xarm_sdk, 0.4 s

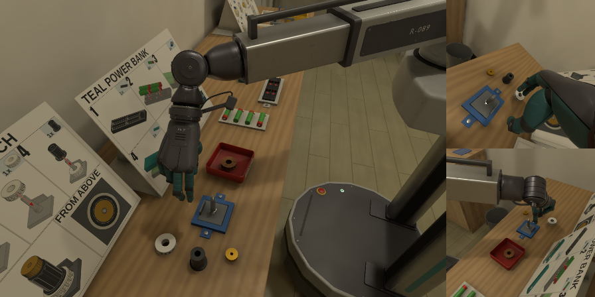R 511 534 913, 1 -1 -100, -28 96 -1, 58, tips 15 11 122, 24 84 123, 6 84 123, -9 32 79, -18 32 70. Camera 294 843 1358, 30 -67 -68, -91 -42 1
arm.set_servo_cartesian([510.6, 534.4, 913.0, -179.4, 0.2, -163.8])
arm.set_gripper_position(529)
arm.move_thumb(14.9, 10.7, 121.7)
arm.move_index(23.8, 83.6, 122.9)
arm.move_middle(6.1, 83.6, 122.5)
arm.move_ring(-8.6, 31.6, 78.6)
arm.move_little(-18.0, 32.4, 70.2)

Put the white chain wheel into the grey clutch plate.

arm.set_servo_cartesian([518.9, 624.7, 889.2, -179.9, 0.3, -159.1])
arm.set_gripper_position(533)
arm.move_thumb(15.0, 9.8, 121.8)
arm.move_index(23.8, 83.0, 122.8)
arm.move_middle(6.1, 83.7, 122.5)
arm.move_ring(-8.6, 31.3, 77.2)
arm.move_little(-17.8, 32.7, 70.9)
